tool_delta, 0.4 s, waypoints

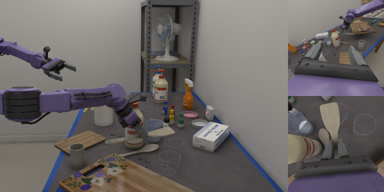R 0 464 967, 53 83 19, 37 -2 -93, 18. L -378 283 1263, 84 20 -51, -55 36 -75, 83. Camera 1391, 0 30 95, 100 -1 0

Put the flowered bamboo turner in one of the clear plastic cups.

R565517546474497526482 L500500500500500500500
